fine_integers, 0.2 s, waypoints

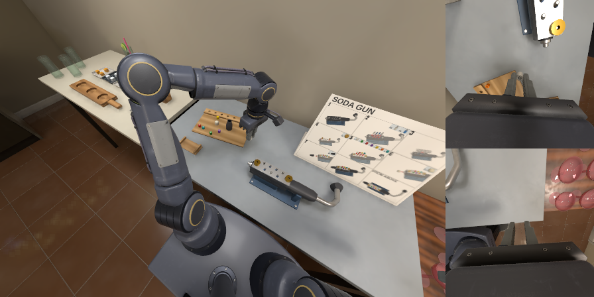R 267 -420 182, 0 0 -100, -1 -100 0, 20. L 440 160 141, 0 0 -100, -95 30 0, 13. Base. Head 33 54. Camera 33 39 620, 49 31 -81, 54 -84 0
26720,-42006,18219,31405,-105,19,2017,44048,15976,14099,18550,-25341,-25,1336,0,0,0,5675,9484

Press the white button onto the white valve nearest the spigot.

26708,-42003,18225,31411,-106,31,2017,39077,8542,15954,23948,-20252,-76,37,28,-23,-8,5619,9471
